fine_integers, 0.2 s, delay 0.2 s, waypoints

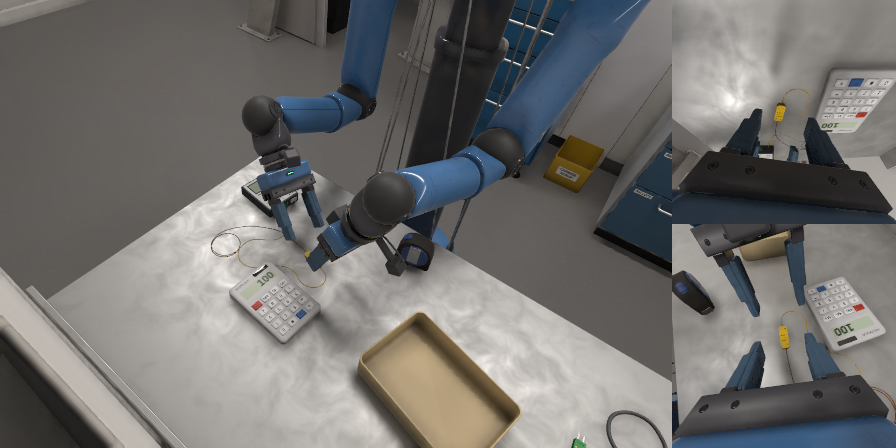R 478 -204 65, 43 55 -71, 83 -55 8, 57. L 521 -136 64, -10 -39 -92, 86 -50 12, 60. Base. Camera 976 -9 688, -64 -17 -75, -33 94 7
47830,-20373,6516,-23216,-13017,-10051,5663,52069,-13648,6408,24572,13694,-4080,5980,0,0,0

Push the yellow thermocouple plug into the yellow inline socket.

43400,-24379,12461,-25854,-14571,-9367,5979,52823,-8763,12650,22752,12696,-1409,6020,18,-17,-4
